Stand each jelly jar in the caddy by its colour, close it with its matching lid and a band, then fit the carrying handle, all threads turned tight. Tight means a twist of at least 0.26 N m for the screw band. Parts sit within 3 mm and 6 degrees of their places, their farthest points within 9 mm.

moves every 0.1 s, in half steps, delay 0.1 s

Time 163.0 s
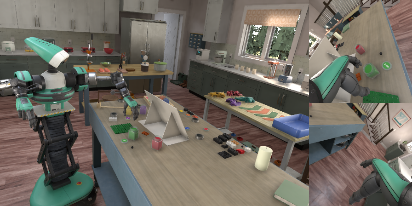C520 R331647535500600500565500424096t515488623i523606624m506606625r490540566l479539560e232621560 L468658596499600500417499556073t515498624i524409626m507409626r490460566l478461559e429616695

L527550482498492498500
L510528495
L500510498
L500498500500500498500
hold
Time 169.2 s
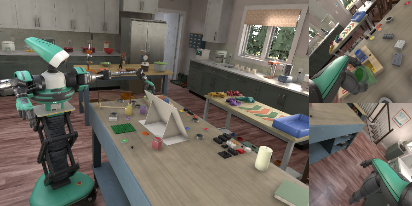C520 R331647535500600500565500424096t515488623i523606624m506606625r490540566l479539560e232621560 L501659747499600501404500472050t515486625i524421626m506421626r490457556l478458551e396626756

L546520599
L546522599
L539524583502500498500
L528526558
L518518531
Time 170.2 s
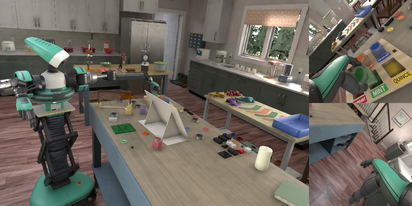C520 R331647535500600500565500424096t515488623i523606624m506606625r490540566l479539560e232621560 L513668771500600501404500471050t515486625i524421626m506421626r490457556l478458551e407624747

L495510478502500500500
L495508482
hold
hold
L500496500
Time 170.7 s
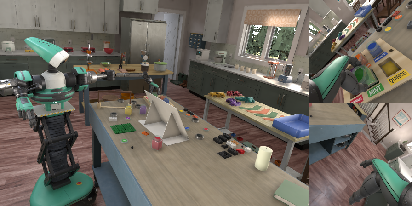C520 R331647535500600500565500424096t515488623i523606624m506606625r490540566l479539560e232621560 L512670768500600502404500471050t515486625i524421626m506421626r490457556l478458551e405625749

hold
hold
L500500500
L500506500
L498508500
L498508500
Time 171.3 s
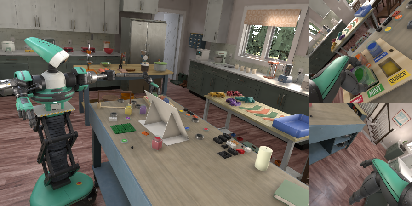C520 R331647535500600500565500424096t515488623i523606624m506606625r490540566l479539560e232621560 L512670768500600502404500471050t515486625i524421626m506421626r490457556l478458551e405625748

L498508500
L500510500
L500512500
L500510500
L500510500
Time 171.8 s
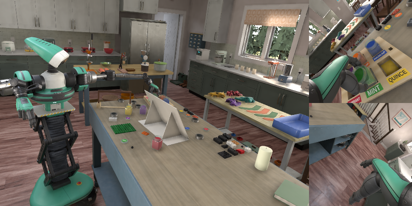C520 R331647535500600500565500424096t515488623i523606624m506606625r490540566l479539560e232621560 L512673768500600502404500471050t515486625i524421626m506421626r490457556l478458551e405625749

L500508500
L500508500
L500508500
L500510500
L500508500
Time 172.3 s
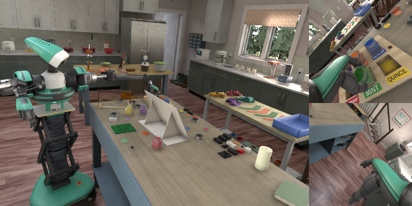C520 R331647535500600500565500424096t515488623i523606624m506606625r490540566l479539560e232621560 L512677768499600502404500471050t515486625i524421626m506421626r490457556l478458551e405626749

L500504500
hold
hold
Lt502478496i499511499m500511498
L500500500500498500500t500492499i500504499m500504499
Lt500501500i500499500m500499500
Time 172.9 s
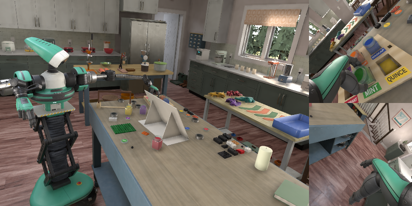C520 R331647535500600500565500424096t515488623i523606624m506606625r490540566l479539560e232621560 L512677768500600502404500471050t515486625i524421626m506421626r490457556l478458551e405626748

Lt500501500i500499500m500499500
Lt500501500i500498500m500498500
Lt500502500i500498500m500498500
Lt500506500i500495500m500495500r500501501l500501501
Lt501506500i500495500m500495500r500501502l500500503
Lt501503500i500497500r500502506l500501504
Lr500501504l501502506
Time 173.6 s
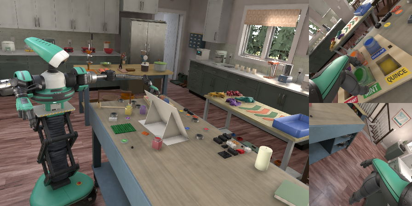C520 R331647535500600500565500424096t515488623i523606624m506606625r490540566l479539560e232621560 L512678768500600502404500470065t515494625i524414626m506414626r490459559l478458554e405626748

Lt500499500r500503504
L500488500r500502503l500500502
L500472500r500501503l500500502
L500454500
L500444500
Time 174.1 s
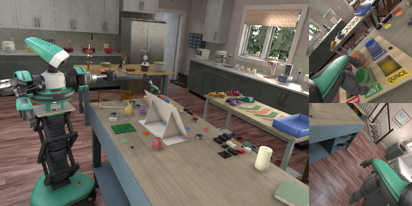C520 R331647535500600500565500424096t515488623i523606624m506606625r490540566l479539560e232621560 L512674768500600502404500470064t515493625i524414626m506413626r490461564l478460558e405625749

Re500500502 L491442483500506500500r500499501l501501501e492504507
L477446454500514500500r500499501
L460456427500520500500r500499501
L451472411500522502500
L446484400498522502500r500500501
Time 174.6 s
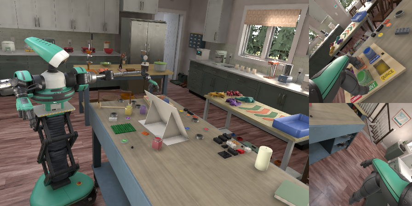C520 R331647535500600500565500424096t515488623i523606624m506606625r490540566l479539560e232621560 L507661758500600502402501480064t515493625i524414626m506413626r490460565l479461560e400626753

L446490398498524502500e460510526
L446492398498524502500e467510520
L446492398498524502500e473510514
L446492398498522502500e479506511
L446492396498522502500e484506505
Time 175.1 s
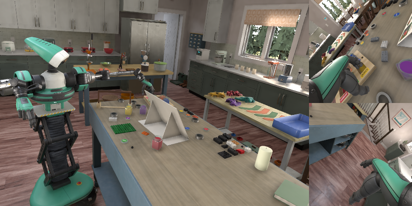C520 R331647535500600500565500424096t515488623i523606624m506606625r490540566l479539560e232621560 L493658733501600502400501500064t515493625i524414626m506413626r490460566l479461560e390628759

L446490396498524502500e492504503
L446490396498524502500e496504502
L446492398498524502500
L446492398498522502500
L446490400498522502500
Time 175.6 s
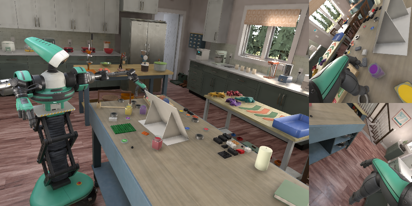C520 R331647535500600500565500424096t515488623i523606624m506606625r490540566l479539560e232621560 L479655707501600501402501520064t515493625i524414626m506413626r490460566l479461560e388629760

L448490401500524502500
L448490401500524502500e525496490
L446490398498522502500e531498484
L446488398498522500500e533496482
L448488401500522500500e539490478
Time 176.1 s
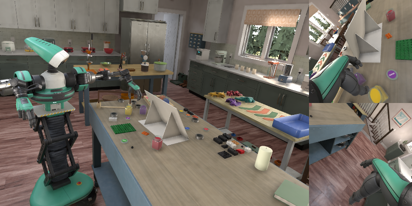C520 R331647535500600500565500424096t515488623i523606624m506606625r490540566l479539560e232622560 L465653681500600501408500539064t515493625i524414626m506413626r490460566l479461560e393628757

L448488401500522500500e544488473
L448490401498524502500e546488467
L448490401498524502500e549488461
L446490400500522502500
L446488400500522500500
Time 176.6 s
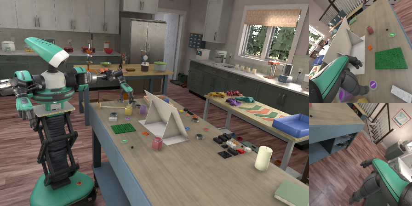C520 R331647535500600500565500424096t515488623i523606624m506606625r490540566l479539560e232621560 L450650653500600501419500558064t515493625i524414626m506413626r490460566l479461560e407624747

L448488401498522500500
L448490403498522500500
L448490403500522500500
L453490413500520500500
L462492430498516502500
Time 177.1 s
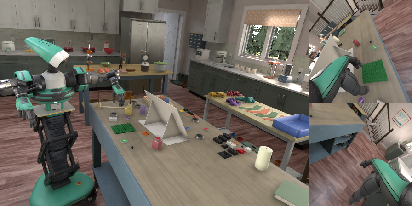C520 R331647535500600500565500424096t515488623i523606624m506606625r490540566l479539560e232621560 L437647628501600501431500573064t515493625i524414626m506413626r490460566l479461560e420619729

L475496456498510502500
L489498481
hold
hold
hold
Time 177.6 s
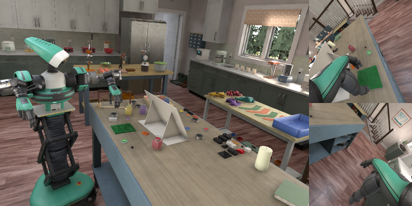C520 R331647535500600500565500424096t515488623i523606624m506606625r490540566l479539560e232621560 L434647623500600500435500576064t515493625i524414626m506413626r490460566l479461560e423618725

hold
hold
hold
L502500500
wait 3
B501499501
B505498503
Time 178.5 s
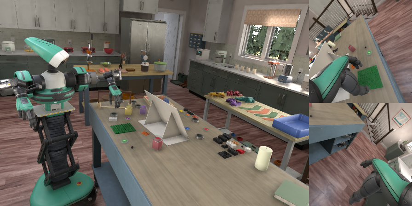C520 R331647535500600500565500424096t515488623i523606624m506606625r490540566l479539560e232621560 L434647623500600500435500576064t515493625i524414626m506413626r490460566l479461560e423618725

B512496507
B519493511
B525490515
B530488518
B535487521
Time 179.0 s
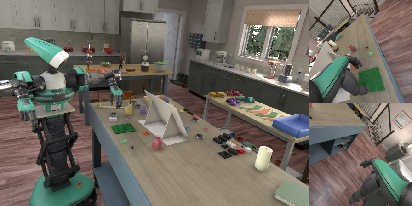C520 R337647530500600500567500426096t515488623i523606624m506606625r490540566l479539560e238621551 L438647620500600500433500574064t515493625i524414626m506413626r490460566l479461560e423618721

B539486523
B542485525
B544484527
B546484528
B546484527
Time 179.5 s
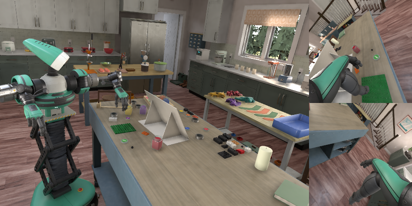C520 R359647510500600500574500433096t515488623i523606624m506606625r490540566l479539560e260621520 L450647609500600500426500567064t515493625i524414626m506413626r490460566l479461560e427618708

B545484526
B543484526
B540485525
B536487522
B532488519
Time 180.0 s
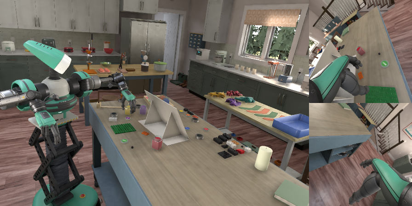C520 R382647493500600500580500440096t515488623i523606624m506606625r490540566l479539560e281621495 L464647600500600500420500560064t515493625i524414626m506413626r490460566l479461560e431618697

B527490516
B521492512
B514495508
B508497505
hold
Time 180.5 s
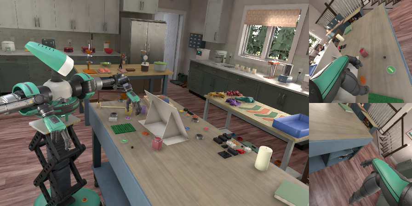C520 R394647485500600500582501443096t515488623i523606624m506606625r490540566l479539560e292621484 L471647596500600500417500556064t515493625i524414626m506413626r490460566l479461560e433618692

hold
hold
hold
L501500498
hold
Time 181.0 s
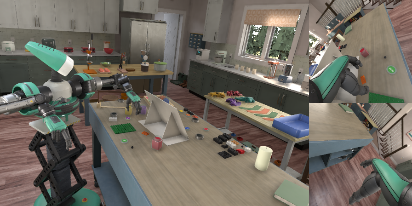C520 R394647486500600500583500444096t515488623i523606624m506606625r490540566l479539560e292621484 L471647597500600500417500556064t515493625i524414626m506413626r490460566l479461560e433618692

hold
hold
L518504485t500503500i500496500m500497500
L541512467t500505500i500495500m500495500
L566520448
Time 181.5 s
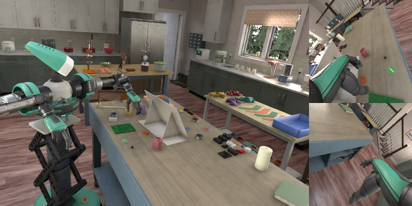C520 R394647486500600500583500444096t515488623i523606624m506606625r490540566l479539560e292621484 L473648595500600500417500556067t515494625i524412626m506412626r490460566l479461560e436618689

L583524435
L591526430
L592526428501502498500e541500417
L591524430e536500413
L589524429e528500412
